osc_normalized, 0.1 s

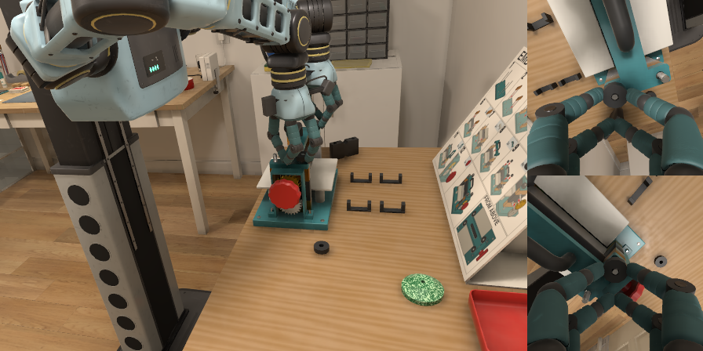R 407 -100 944, 0 0 -100, 68 -73 0, 20, tips 19 -18 130, 19 19 130, -19 5 126, -19 -7 126. L 426 98 943, 0 0 -100, -93 36 0, 20, tips 18 18 130, 19 -18 130, -19 -6 125, -19 5 125. Base. Camera 546 -757 1257, -26 85 -46, 96 24 -10

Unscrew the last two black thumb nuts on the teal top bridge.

[0.021, -0.005, 0.000, 0.000, 0.003, 0.355, 0.90, 0.000, -0.019, 0.013, 0.000, 0.025, 0.013, 0.000, 0.020, 0.014, 0.000, -0.020, 0.008, -0.024, -0.008, 0.001, -0.006, 0.009, 0.355, 0.91, 0.006, 0.013, 0.007, 0.000, -0.019, 0.013, 0.000, -0.013, 0.007, 0.000, 0.014, 0.007, 0.000, 0.000, 0.000]
